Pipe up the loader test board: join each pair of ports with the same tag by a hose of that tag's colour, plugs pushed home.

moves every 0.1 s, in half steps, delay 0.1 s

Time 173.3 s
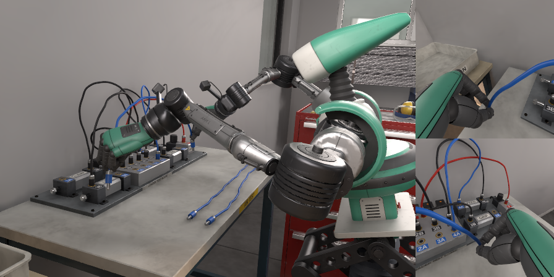C513 R488567551451587495469489594000t515539625i516555626m506545563r490543556l478542551e571516595 L445568455472587539591511540000t515462625i516444627m507456568r490459561l478460555e537548382

R457496460483474501500t503528488i506470486 L468498531513526490500l501500501
R453498466485478500500t503530486i506467484 L452498540511520491500
R449498472487484499500t504533483i507465481 L435500552509514490500
R447498479488488498500e480510485 L421502560504512489500e425466559
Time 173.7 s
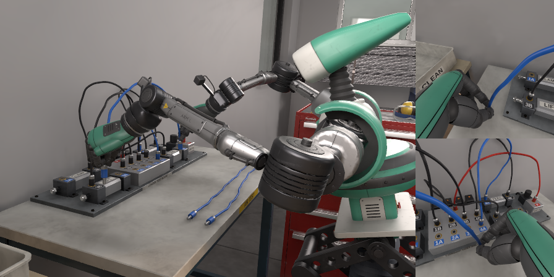C513 R478567542454585475453500588000t515539625i516554626m506545563r490543556l478542551e567521595 L437567464488585552597500524000t515462625i516444627m507456569r490459562l479460556e528544388

R446498482490490498500 L413504566503510492500m500500501e423462573
R445498483490490498500t503529486i506468484 L411502567503508492500
R444500481490490498500t502524490i505473488m500500501 L414502568503506492500
R445502483491492500500t502519493i504479492m500500502r500499501l501500501 L416506567504506494500
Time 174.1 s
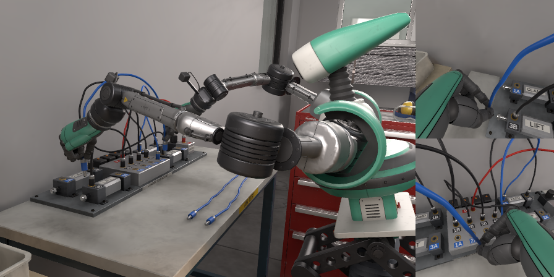C513 R464567537459584464445509583000t516540625i516554626m506545563r490543556l478542551e562524590 L417568480500584555598491515000t515462625i516444627m507456570r490459562l479460556e511537407

R448504485495494504500t501513496i503484495m500499503r500499502l501499502 L425510568507506501500
R450510489498496510500t500510497i502488496m500499504r500499503l501499503 L436516565509504507500
R453520492500496515500t501512496i502487496m500499504r500499503l500499503e483516481 L452522560514502513500e477516553
R457526497502498519500t500513495i501486495r500499503 L467528554516500517500
